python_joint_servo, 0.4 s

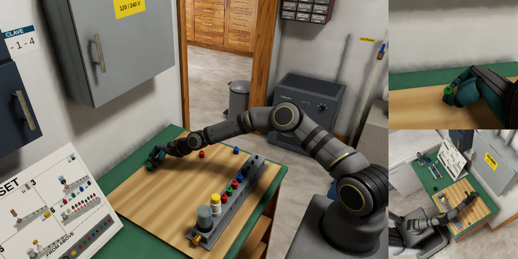R joints 29 70 41 68 -20 3 34, 721 43 852, 30 67 -68, 90 -44 -3, 10, tips 13 23 104, 13 54 105, 5 37 62. Torso joints 531. Base. Camera 113 639 1579, 47 -68 -57, -83 -55 -2
arm.servo_j([0.498, 1.225, 0.721, 1.181, -0.341, 0.052, 0.596])
arm.gripper.move(0.010)
arm.move_thumb(0.013, 0.023, 0.104)
arm.move_index(0.013, 0.054, 0.105)
arm.move_middle(0.005, 0.037, 0.062)
torso.move(0.531)
base.move(0.000, 0.000, 0.000)

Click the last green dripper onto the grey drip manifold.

arm.gripper.move(0.000)
arm.move_thumb(0.014, 0.033, 0.102)
arm.move_index(0.014, 0.044, 0.102)
arm.move_middle(0.005, 0.037, 0.059)
